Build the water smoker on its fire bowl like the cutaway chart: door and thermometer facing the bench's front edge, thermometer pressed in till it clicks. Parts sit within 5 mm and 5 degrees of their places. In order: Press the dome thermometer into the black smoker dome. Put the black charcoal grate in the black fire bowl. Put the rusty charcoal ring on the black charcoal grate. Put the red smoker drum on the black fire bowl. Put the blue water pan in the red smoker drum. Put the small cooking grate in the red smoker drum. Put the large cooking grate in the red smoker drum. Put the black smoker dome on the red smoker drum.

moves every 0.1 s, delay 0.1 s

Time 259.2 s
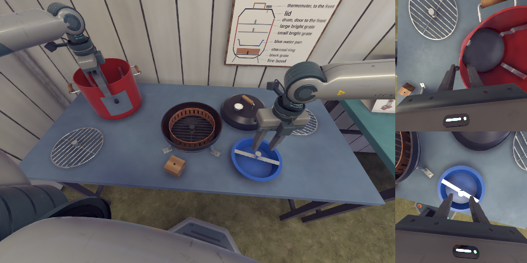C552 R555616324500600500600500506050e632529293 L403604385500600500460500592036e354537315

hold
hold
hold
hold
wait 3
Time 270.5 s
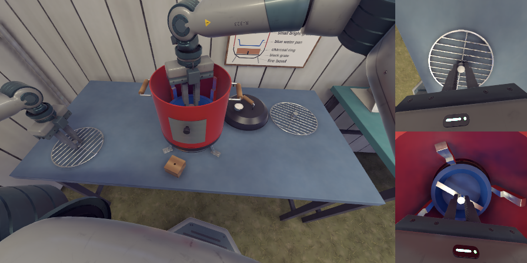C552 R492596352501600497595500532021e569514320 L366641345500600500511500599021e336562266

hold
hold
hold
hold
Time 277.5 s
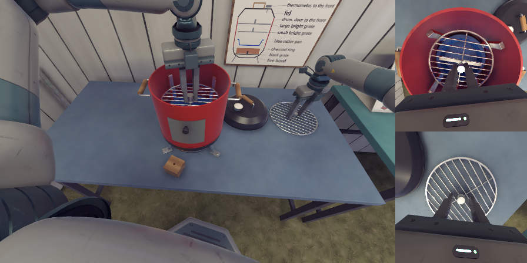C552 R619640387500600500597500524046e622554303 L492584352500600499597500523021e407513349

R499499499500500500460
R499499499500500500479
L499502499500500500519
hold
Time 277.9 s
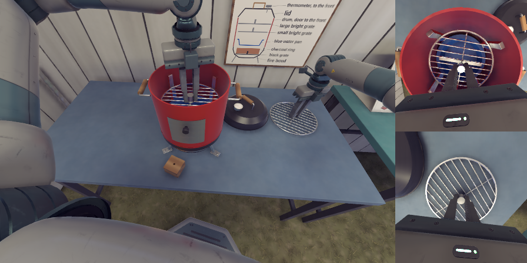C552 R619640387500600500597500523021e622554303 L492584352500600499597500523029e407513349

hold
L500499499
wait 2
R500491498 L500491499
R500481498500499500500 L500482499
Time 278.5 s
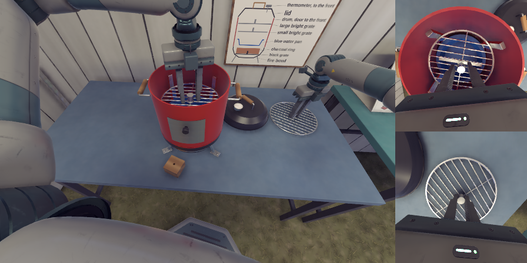C552 R619640387500600500597500523021e622554303 L491584352500600499597500523040e407513348

R498462498500498500500 L500464499
R495447498500497500500 L499451498
R489435496500496500500e501464498 L497443498e502474489
R484432494500495500500e500461498 L492444498e498475488
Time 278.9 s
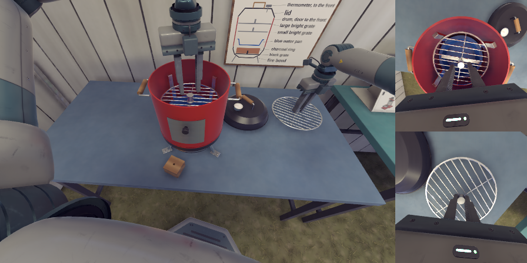C552 R618629386500600500597500525021e624548302 L491573352500600499597500523040e406509347

R477433493500495500500 L477453500e484482485
R471436491500495500500 L460463501
R464440490500495500500 L444475502
R457443488500494500500 L435482502
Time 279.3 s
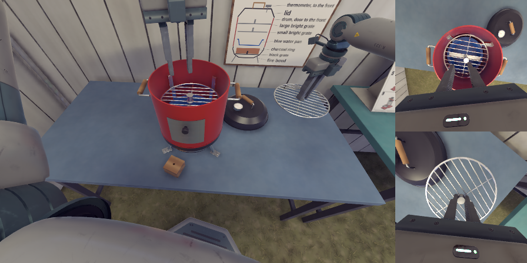C552 R611607385500600501595500531021e625535300 L483558352500600500597500523040e401502342

R452448487500494500500 L432489502e447515476
R449452485499493500500 L432494503e448517474
R447456484499493500500 L433503503e450522474
R445458484499493500500 L435512503e451528474
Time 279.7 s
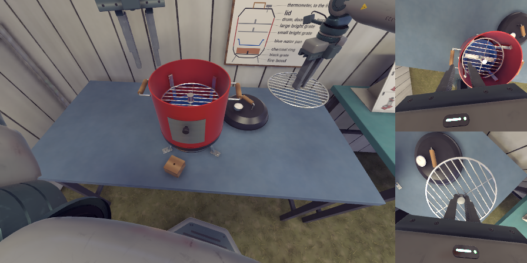C552 R595590381500600500593500538021e623525299 L461554354501600499597499523040e384507334

R445459484500494500500 L437522503e454532474
R446457485500494501500 L441530503
R448455485500493501500 L445538502
R450452485500493501500 L450543502501500501500
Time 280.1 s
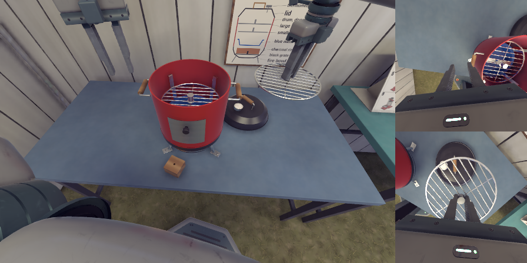C552 R577576376500600500590499544021e618516300 L441562355501600499597499523040e367517324

R451451485500493500500 L456544502
R451452485500494500500 L462542502
R448457484500493500500 L472532501
R444465483500493500500 L481522501
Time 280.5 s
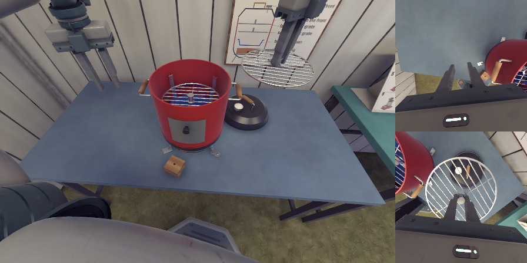C552 R560561371500600500586499551021e611507302 L426577357500600500597500523040e356529315

R440474481500493500500e465480509 L490511500
R437483480500494501500e464483510
R435490479500494501500
R434495479500494501500
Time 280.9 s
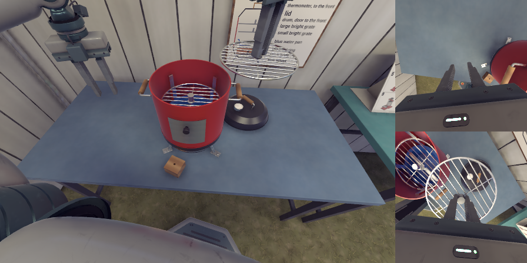C552 R540553366500600500582500558021e600500304 L422581357500600500597500523040e353534312

R434498479500494500500 L501499499
R434501479500494500500
R434504479500494500500
R435506480500495501500
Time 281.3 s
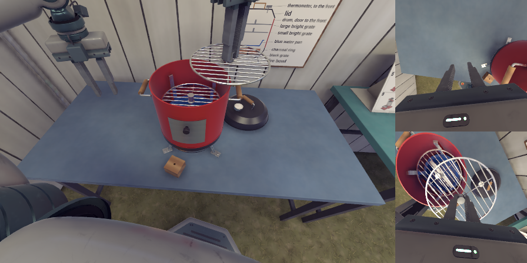C552 R515553358501600500577499564021e583496309 L422581357500600500597500523040e353534312

R438508481500495501500
R444510482500496501500
R457510486
R472509490500498500500
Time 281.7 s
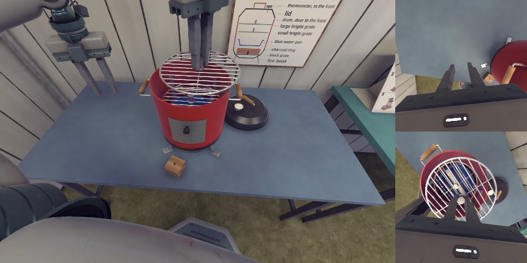C552 R496556353500600500574500568021e570497312 L422581357500600500597500523040e353533312

R487505494
hold
hold
R501499498500500501500
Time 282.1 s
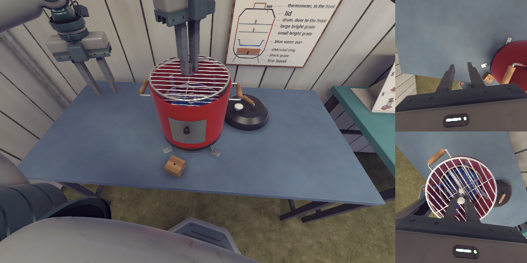C552 R492558352500600500573500569021e568497313 L422581357500600500597500523040e353533312

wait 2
R501498499
hold
L502498498
hold
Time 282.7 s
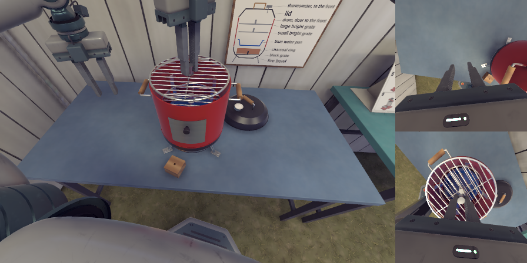C552 R492558352500600500573500569021e568497313 L422581357500600500597500523040e353533312

hold
hold
hold
R501504498
R501511499
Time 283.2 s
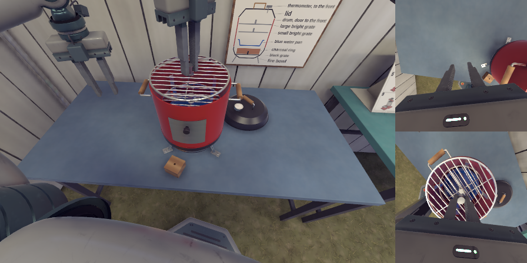C552 R492558352500600500573500569021e568497313 L423581357500600500597500523040e353533312

R502522499e500510505
R502529499e500513507
R501529498e500513507
R501523498500500500500
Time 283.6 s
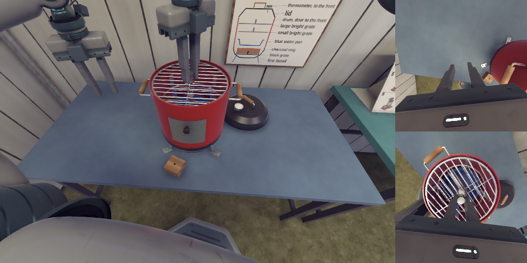C552 R492566352500600500573500569021e569500314 L423581357500600500597500523040e353533312

R500516498
R501510499
R501505499
R501503499500500500519
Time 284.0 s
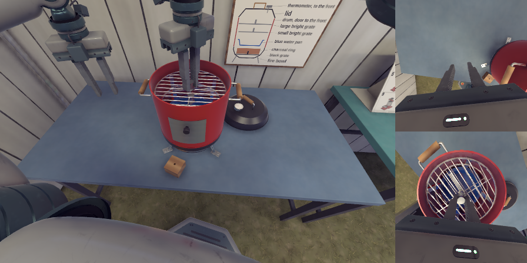C552 R492571352500600500573500568021e570503316 L423581357500600500597500523040e353533312

hold
hold
hold
hold
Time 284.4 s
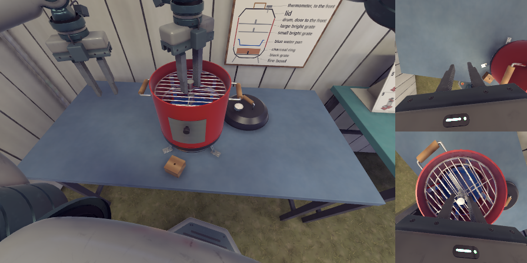C552 R492572352500600500573500568040e569503316 L423581357500600500597500523040e353533312

hold
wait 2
R502499499
hold
hold
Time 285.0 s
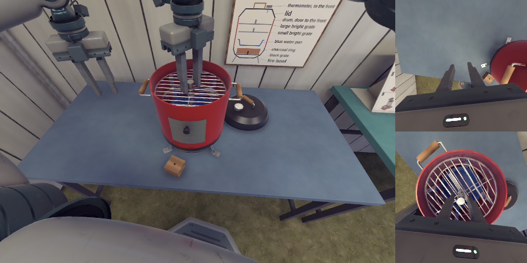C552 R493572352500600500573500568040e570503316 L423581357500600500597500523040e353533312

R501499498
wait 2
R501491498
R501482499
R504469501
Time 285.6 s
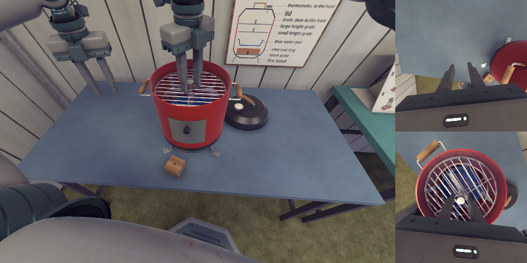C552 R493571352500600500573500568040e570502315 L423581357500600500597500523040e353533312

R510462505
R524462513500501500500
R539468523500501500496
R551476530500502500500 L501499499
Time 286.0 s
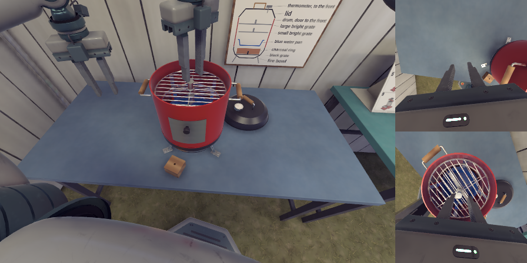C552 R495561354500600500573500568040e571499313 L423581357500600500597500523040e354533312

R557483534500502500500
R559491535500503500500
R559497536
R557507535501503499500
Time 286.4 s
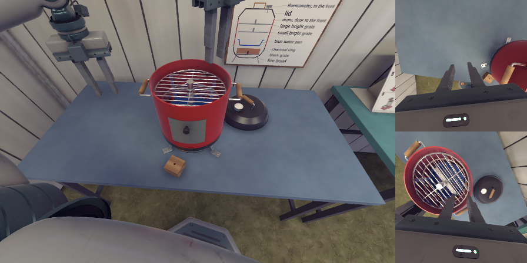C552 R515554366499600499575501566036e581500312 L423581357500600500597500523040e353533312

R556516534
R552528531501503499500
R548538529
R542547525500503500500
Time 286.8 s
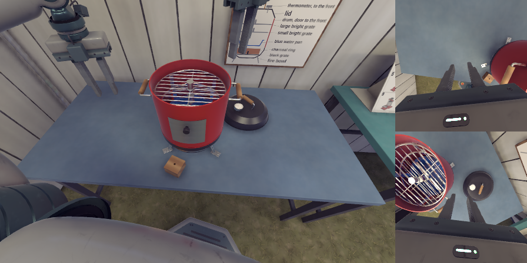C552 R533561378500600499577500564036e588507313 L423581357500600500597500523040e353533312

R537552523501503500500e514529507
R533556520501503500500e512531508
R531557519501502499500
R530558518501502500500
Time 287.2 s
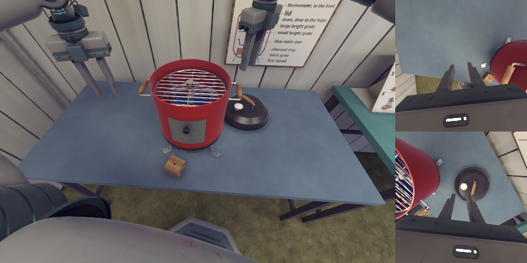C552 R544576385500600499579501562036e592514314 L422581357500600500597500523040e353533312

R530558518501502500500
R527556516501502500500
R524552513501502500500
R516541509
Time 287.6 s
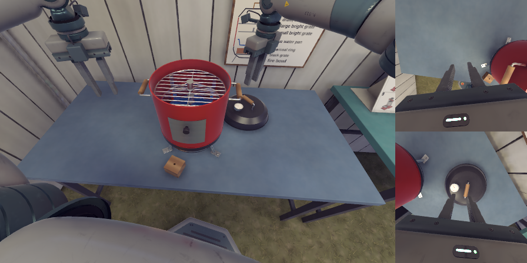C552 R554595392500600500580500560036e595526317 L422581357500600500597500523040e353533312

R509528505501501500500
R504515501
hold
hold
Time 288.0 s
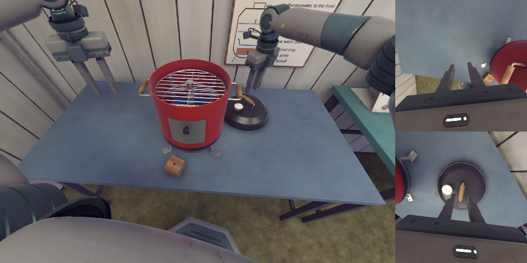C552 R558607394500600500581500559036e596534318 L422581357500600500597500523040e353533312

hold
R501504499
R500510499
R500522499500501500500
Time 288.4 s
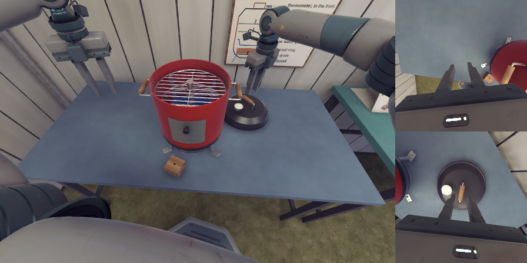C552 R558608394500600500581500559036e596534318 L422581357500600500597500523040e353533312

R500530500
R500533500500501500500
R500529499
R500521499
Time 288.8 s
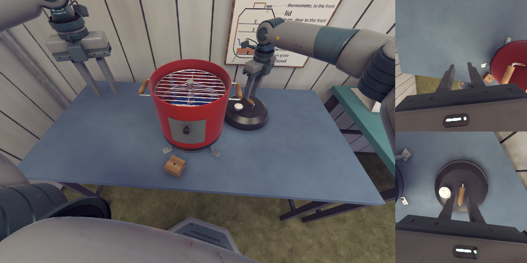C552 R558618395500600500581500558036e596540319 L422581357500600500597500523040e353533312

R500515498
hold
hold
R501500499
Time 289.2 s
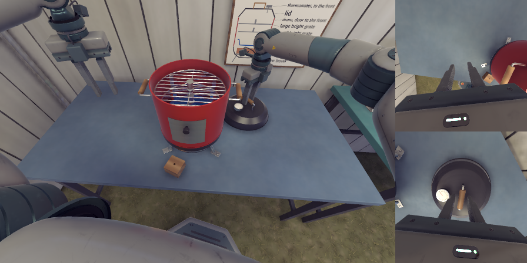C552 R558623395500600500581500558036e596543319 L422581357500600500597500523040e353533312

R501500499500500500464
hold
hold
hold
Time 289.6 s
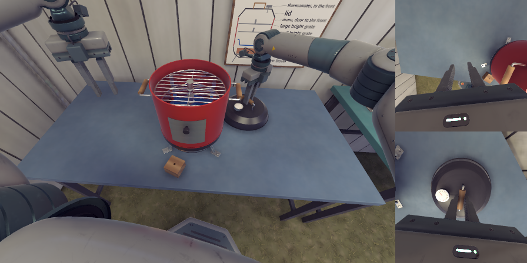C552 R558623395500600500581500558017e596543319 L422581357500600500597500523040e353533312

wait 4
R500498499
R500491499
R500481498
R499462497500497500500
R497445496501494500500
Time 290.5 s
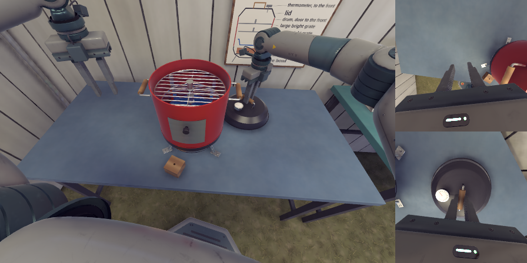C552 R558621394500600500581500558017e595542318 L422581357500600500597500523040e353533312

R494432495501492500500
R493428494501491500500
R493428494500490500500
R494429494500489501500
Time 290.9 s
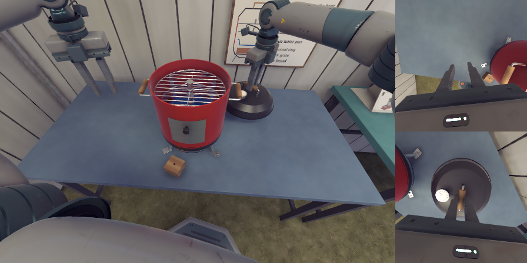C552 R556597393500600500575500567017e595528317 L422581357500600500597500523040e353533312

R496429495500489500500
R497428496500489500500
R499428497500488500500
R499428498500488500500
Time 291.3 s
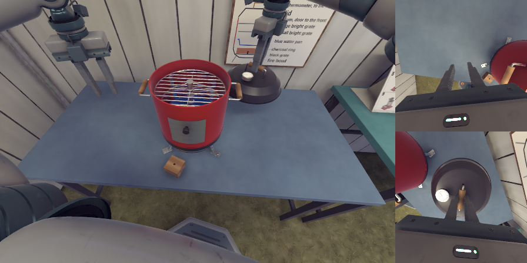C552 R554577392500600500566500575017e593520316 L422581357500600500597500523040e353533312

R499428497501488500500
R495429495501487500500
R489431490501487500500
R481435485500487500500
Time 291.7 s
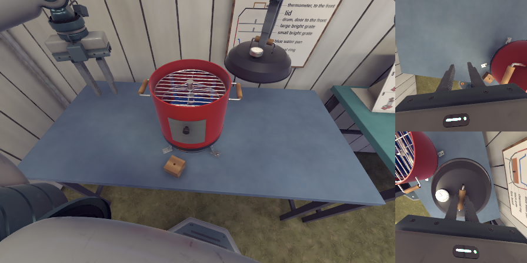C552 R553551391500600500553500585017e583506314 L422581357500600500597500523040e353533312

R470444478500488500500
R460454472500487500500e478473490
R451467466501487500500e487476489
R448477463501487500500e489475487
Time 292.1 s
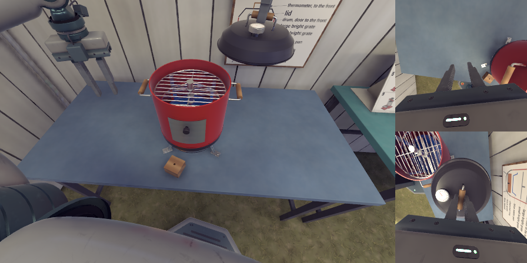C552 R543536385500600500541500591017e577499312 L422581357500600500597500523040e353533312

R445487460500488500500e489479489
R444493460499488500500e487483491
R443498460499488500500
R443501460499488501500
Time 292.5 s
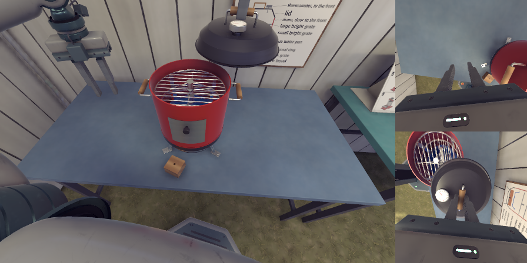C552 R522532371501600500526500597017e573490307 L423581357500600500597500523040e353533312

R443504460500489501500
R444506460500490501500
R447508462500491500500
R452510466499492500500
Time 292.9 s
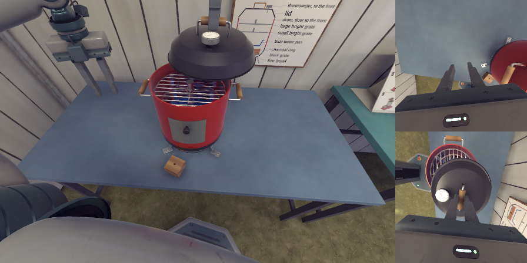C552 R503535359500600501514499599017e568488307 L423581357500600500597500523040e353533312

R463510474499494500500
R476509482500496501500
R489505490
hold
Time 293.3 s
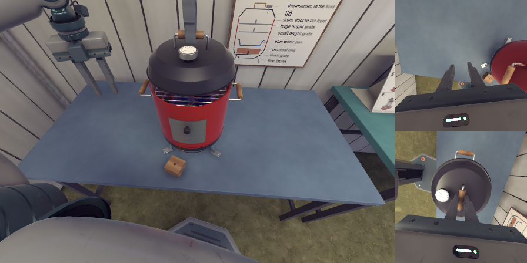C552 R493539352500600500508500600017e564488307 L423581357500600500597500523040e354533312

hold
hold
hold
R500505499499500499500
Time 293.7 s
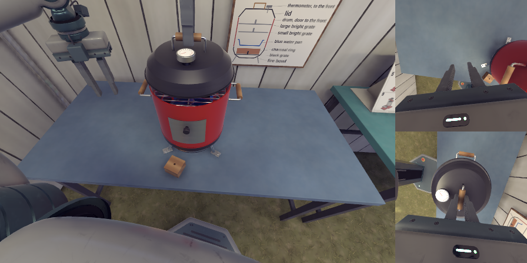C552 R493539352500600500508500600017e564488308 L423581357500600500597500523040e353533312

R500512499
R501517499498500500500
R501517499
R501514499e501507504
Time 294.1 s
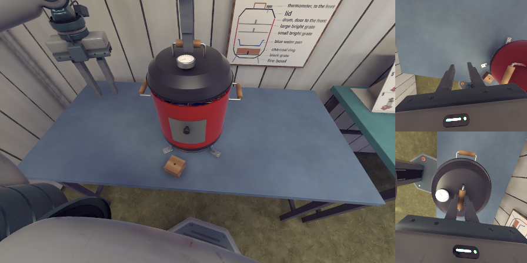C552 R493544352500600499508501600017e565491309 L423581357500600500597500523040e353533312

R501510498500500500500
R501505498
R500503498500500500514
hold
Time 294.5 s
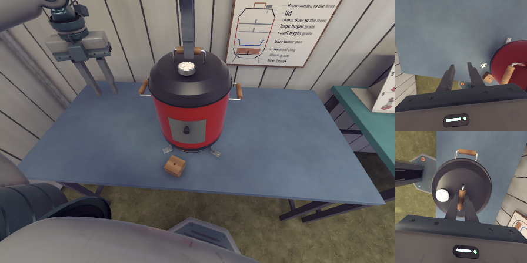C552 R492547352500600499508501600020e565491310 L423581357500600500597500523040e353533312

hold
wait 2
R501498498
hold
hold
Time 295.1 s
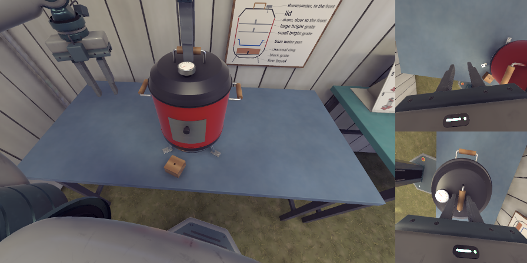C552 R492548352500600498508502600031e565492310 L423581357500600500597500523040e353533312

hold
R501492499
R502484498
R504471497
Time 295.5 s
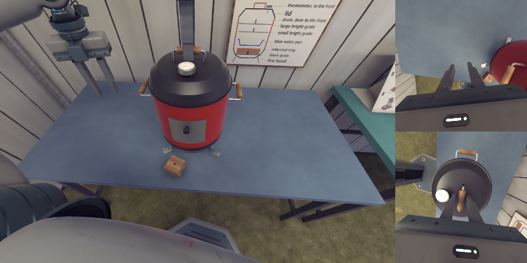C552 R492546352500600498508502600031e565492310 L423581357500600500597500523040e353533312

R510461495
R524458492
R540462488501500500500
R553470485
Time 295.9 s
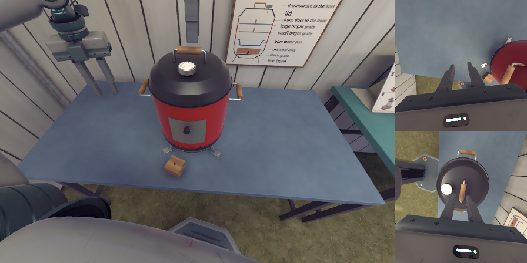C552 R497535351500600499508501600031e566487307 L423581357500600500597500523040e354533312

R559475484e548489481
R561479483e549490479
R561481483e546484472
R557482483e543486472
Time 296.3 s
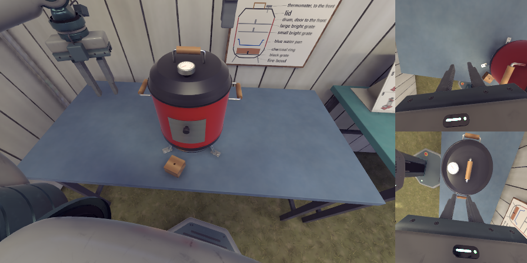C552 R518526345500600500508500600031e585482298 L423581357500600500597500523040e353533312

R551485484
R539488487500500500500
R528492492
R515495495
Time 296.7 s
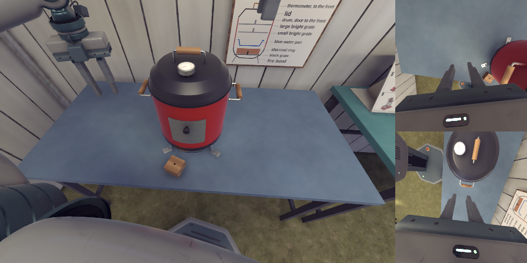C552 R532522341499600500508500600031e597479291 L422581357500600500597500523040e353533312

hold
hold
hold
hold
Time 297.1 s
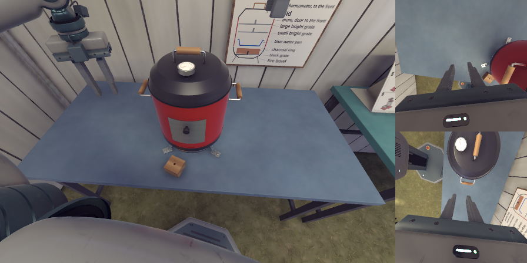C552 R534521341500600500508500600031e598479290 L422581357500600500597500523040e353534312

hold
hold
hold
hold
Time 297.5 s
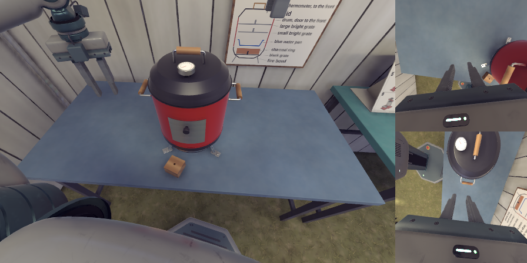C552 R534521341500600500508500600031e598479290 L422581357500600500597500523040e353533312

hold
hold
hold
hold
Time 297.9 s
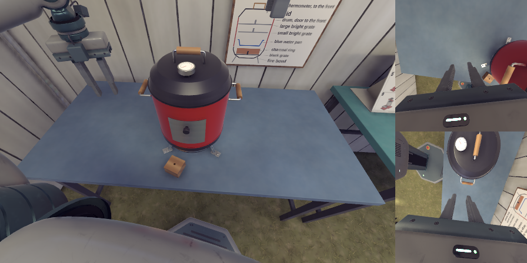C552 R534521341500600500508500600031e598479290 L422581357500600500597500523040e353533312

done
